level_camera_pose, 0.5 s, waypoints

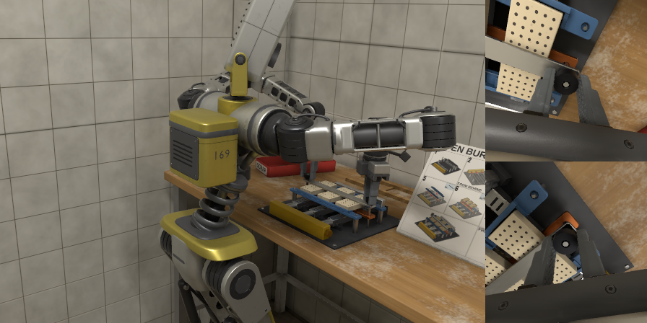R 386 508 1326, 0 100 0, 17 0 -99, 26. L 233 508 1530, 0 100 0, -72 0 69, 27. Base. Camera 602, 1 29 96, 100 -3 0
R597627582500600500517500401026 L558627633500600500428500569027 B500500500

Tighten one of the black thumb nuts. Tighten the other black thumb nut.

R597627581500600500420500440000 L558627633500600500528500596000
